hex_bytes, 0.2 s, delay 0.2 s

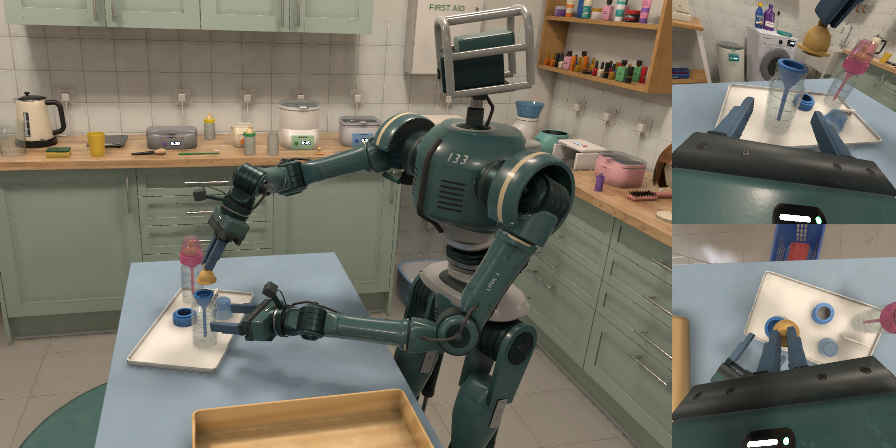R -261 578 1254, -42 88 -21, -44 0 90, 11. L -216 689 1210, -93 17 34, 34 0 94, 80. Base. Camera 774, 1 35 94, 100 -4 0

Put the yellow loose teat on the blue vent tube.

7DE7EF8588037F57FCEB9800800800800800800455800800800
